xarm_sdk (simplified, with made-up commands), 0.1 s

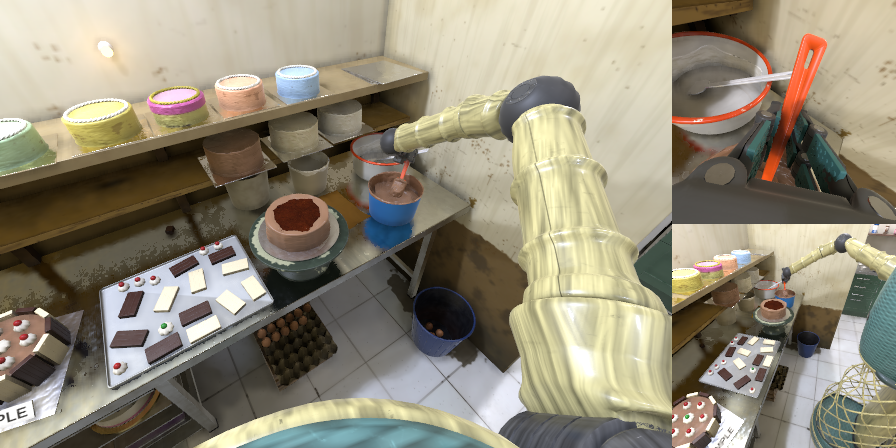R 1006 -638 1045, 47 -65 -59, -80 -60 2, 18. Base. Camera 129 -28 1641, 69 -23 -69, -32 -95 0
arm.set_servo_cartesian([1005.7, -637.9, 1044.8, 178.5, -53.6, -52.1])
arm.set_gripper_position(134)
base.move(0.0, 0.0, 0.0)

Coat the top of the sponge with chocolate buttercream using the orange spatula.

arm.set_servo_cartesian([1004.7, -635.3, 1091.5, 178.6, -49.9, -52.4])
arm.set_gripper_position(2)
